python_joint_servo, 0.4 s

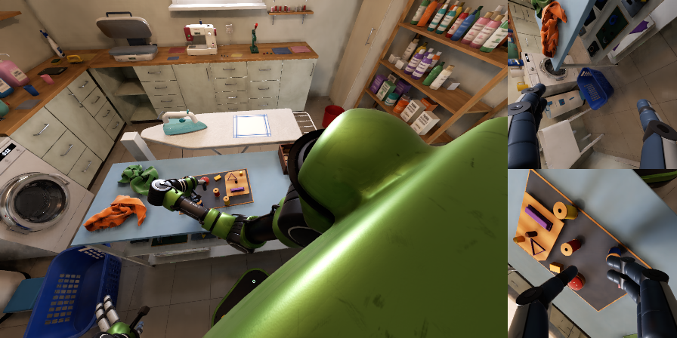R joints -19 18 88 -60 -111 -96, 558 -189 120, 3 -29 -96, -8 95 -29, 41, tips 0 -30 146, 12 29 146, -12 28 147. L joints 6 -30 142 0 -106 0, 368 252 142, 72 8 -69, -69 -7 -72, 126, tips 0 75 145, 12 -74 147, -12 -74 147. Torso joints 657. Base. Head -48 52. Camera 83 -55 856, 41 -46 -79, -74 -67 0
right.servo_j([-0.337, 0.319, 1.536, -1.048, -1.931, -1.680])
right.gripper.move(0.041)
right.move_thumb(0.000, -0.030, 0.146)
right.move_index(0.012, 0.029, 0.146)
right.move_middle(-0.012, 0.028, 0.147)
left.servo_j([0.099, -0.527, 2.479, -0.007, -1.842, 0.006])
left.gripper.move(0.126)
left.move_thumb(0.000, 0.075, 0.145)
left.move_index(0.012, -0.074, 0.147)
left.move_middle(-0.012, -0.074, 0.147)
torso.move(0.657)
base.move(0.000, 0.000, 0.000)
head.move(-0.838, 0.909)

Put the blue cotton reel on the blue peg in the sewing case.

right.servo_j([-0.383, 0.352, 1.423, -1.026, -1.921, -1.587])
right.gripper.move(0.042)
right.move_thumb(0.000, -0.029, 0.146)
right.move_middle(-0.012, 0.029, 0.147)
left.servo_j([0.099, -0.527, 2.479, -0.006, -1.841, 0.004])
